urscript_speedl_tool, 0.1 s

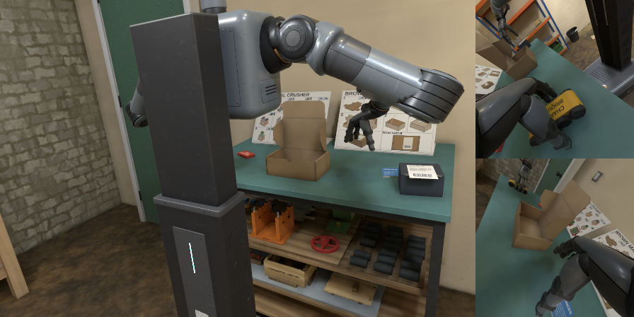R 400 331 1085, -1 100 5, -34 -5 94, 96, tips 16 -13 122, 29 105 124, 6 107 124, -18 107 121. L -179 458 1413, 0 100 -1, -81 0 59, 84, tips 17 3 124, 28 -96 125, 6 -97 124, -17 -97 121. Base. Camera 482, -3 30 95, 99 10 0

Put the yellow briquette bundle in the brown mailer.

speedl(in_tool([0.000, 0.000, 0.000, 0.00, 0.00, 0.00]), a=5) # right
rq_move(0) # right
set_thumb([0.000, 0.000, 0.000]) # right
set_index([0.000, 0.000, 0.000]) # right
set_middle([0.000, 0.000, 0.000]) # right
set_ring([0.000, 0.000, 0.000]) # right
speedl(in_tool([0.000, 0.000, 0.000, 0.00, 0.00, 0.00]), a=5) # left
rq_move(51) # left
set_thumb([-0.003, -0.053, 0.000]) # left
set_index([-0.010, 0.054, -0.001]) # left
set_middle([0.000, 0.056, 0.000]) # left
set_ring([0.014, 0.058, 0.000]) # left
set_base([0.000, 0.000, 0.00])
